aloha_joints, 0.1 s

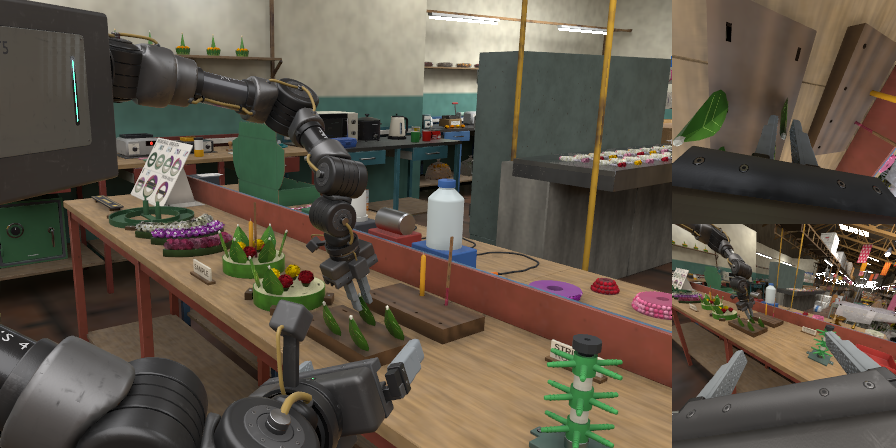R joints 64 38 -93 60 4 61 -135, 642 -182 1123, 11 99 -7, 93 -8 35, 110. L joints 75 52 -111 96 -60 -34 94, 497 464 946, 23 30 -93, 58 72 38, 19. Torso joints 931. Camera 771 -731 1397, -26 94 -23, 96 27 1
[1.312, 0.915, -1.934, 1.683, -1.051, -0.600, 1.645, 0.17, 1.119, 0.670, -1.627, 1.039, 0.067, 1.072, -2.353, 1.00, 0.931]

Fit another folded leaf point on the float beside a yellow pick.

[1.286, 0.912, -1.934, 1.647, -1.003, -0.601, 1.605, 0.16, 1.119, 0.672, -1.626, 1.041, 0.068, 1.072, -2.353, 1.00, 0.931]
